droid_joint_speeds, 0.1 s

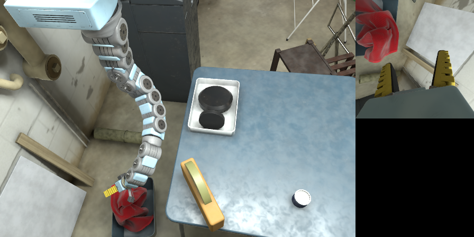R joints 91 0 -17 21 -78 -27 -38, 55 -399 526, -66 -15 -73, -48 -67 57, 92. Torso joints 134. Camera 606 -733 1888, -19 49 -85, 98 19 -11

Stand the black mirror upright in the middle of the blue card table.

[0.00, 0.00, 0.00, 0.00, 0.00, 0.00, 0.00, 0.00, 0.000]
